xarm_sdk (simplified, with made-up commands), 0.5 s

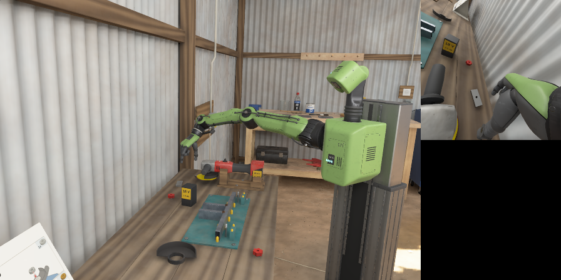R 379 -728 921, 1 -4 -100, 99 16 1, 54, tips 15 -1 125, 15 94 125, 6 43 74, -10 40 66. Base. Camera 1203 810 1405, -52 -83 -21, -85 52 2
arm.set_servo_cartesian([378.9, -728.4, 921.4, 179.7, 2.3, 98.9])
arm.set_gripper_position(479)
arm.move_thumb(14.9, -0.7, 124.6)
arm.move_index(15.4, 93.8, 125.4)
arm.move_middle(6.0, 43.2, 74.5)
arm.move_ring(-10.3, 40.1, 65.6)
base.move(0.0, 0.0, 0.0)

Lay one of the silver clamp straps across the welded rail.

arm.set_servo_cartesian([293.3, -759.5, 866.8, 180.2, -1.9, 86.3])
arm.move_thumb(14.7, -0.6, 124.7)
arm.move_index(15.4, 93.9, 125.3)
arm.move_middle(6.0, 43.1, 74.4)
arm.move_ring(-10.3, 40.1, 65.5)
base.move(-0.1, 0.0, 0.0)
